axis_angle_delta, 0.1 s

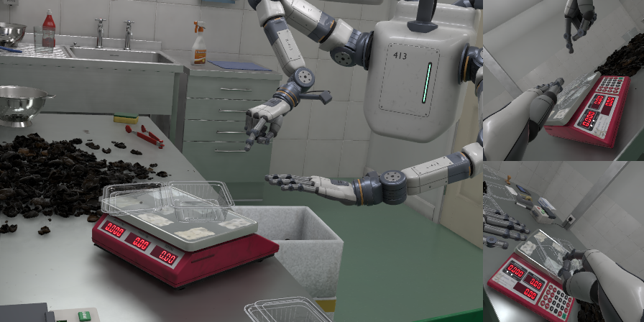R 401 -270 1030, 26 -8 -96, 92 -28 27, 0, tips 33 78 95, 28 109 121, 5 41 64, -10 37 59, -22 37 54. L 504 -119 931, 25 -56 -79, -31 73 -61, 28, tips 55 -104 75, 26 -141 101, 4 -153 102, -18 -145 97, -40 -122 85. Camera 1879 355 1434, -88 -40 -26, -44 89 10

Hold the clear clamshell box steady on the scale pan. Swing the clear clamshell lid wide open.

done
